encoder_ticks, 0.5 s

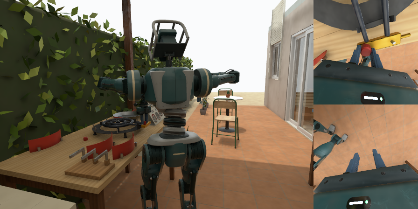R joints 102 69 -98 102 -85 92 -20, 440 -366 237, -1 0 -100, 79 -61 0, 40. L joints 93 36 -113 119 -98 71 114, 362 121 103, 0 1 -100, 51 -86 -1, 29. Torso joints 433. Base. Camera -1064 281 471, 97 -18 -16, -19 -98 -3
3211,2830,928,3203,1082,3099,1824,40,3107,2460,763,3398,931,2853,3344,29,433,0,0,2048

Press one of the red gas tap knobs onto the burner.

3212,2829,928,3202,1083,3100,1824,40,3108,2461,765,3399,936,2855,3342,0,432,0,0,2048
